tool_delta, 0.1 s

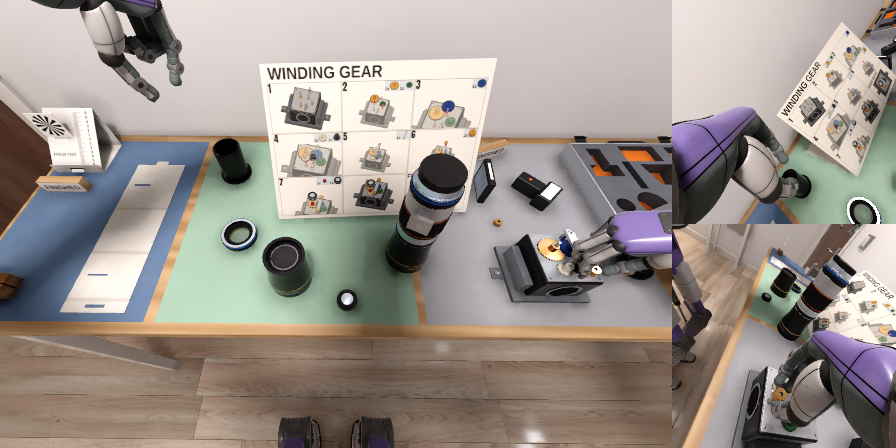R 411 407 181, 0 100 0, -95 0 30, 18, tips 13 30 124, 24 63 125, 6 63 125, -10 40 62. L -220 200 343, 0 100 0, -50 0 -87, 11, tips 15 -28 124, 15 -65 126, 6 -44 74, -10 -40 66. Base. Head 0 57. Camera 523, 0 84 54, 100 0 0

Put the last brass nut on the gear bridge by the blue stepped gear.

R498501487500500500501t502500500i500500500m501501501r500500504 L500500500500500500501t500501500i500500500m500500500r500500500 B500500500 E500500
